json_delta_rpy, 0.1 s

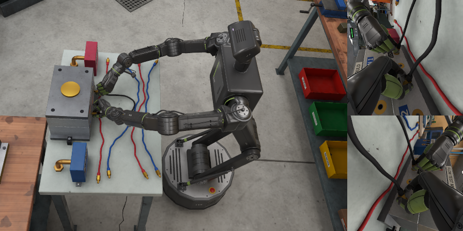R 677 -108 56, 74 -2 -68, 2 100 -1, 1, tips 24 37 123, 16 61 125, 7 46 62, -10 43 55, -22 42 51. L 685 33 57, 71 -2 -70, 3 100 0, 3, tips 20 -35 123, 16 -59 125, 6 -45 63, -10 -43 55, -22 -42 50. Base. Camera 550 1049 1620, -15 -54 -83, -99 5 14

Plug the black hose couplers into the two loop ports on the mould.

{"right": {"position": {"x": 1.4, "y": 0.3, "z": -0.1}, "grip": 0.00}, "left": {"grip": 0.00}}
